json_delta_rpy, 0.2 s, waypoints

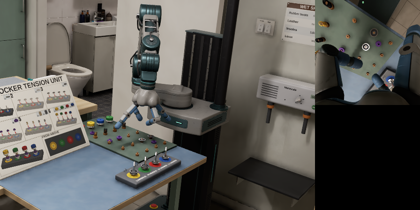R 412 76 93, 2 0 -100, 30 95 0, 38, tips 0 -28 128, 124 0 138, 0 28 128, -124 0 138. Base. Camera 1753 1059 722, -78 -54 -31, -59 80 9

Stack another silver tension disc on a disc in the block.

{"arm": {"position": {"x": -22.4, "y": -19.1, "z": -23.1}, "rotation": {"roll": -0.1, "pitch": 0.3, "yaw": -0.2}, "grip": 0.24, "thumb": {"thumb_x": 0.0, "thumb_y": -0.6, "thumb_z": -0.2}, "index": {"index_x": -0.6, "index_y": 0.0, "index_z": 0.2}, "middle": {"middle_x": 0.0, "middle_y": -0.1, "middle_z": 0.1}, "ring": {"ring_x": 0.2, "ring_y": 0.0, "ring_z": 0.2}}}
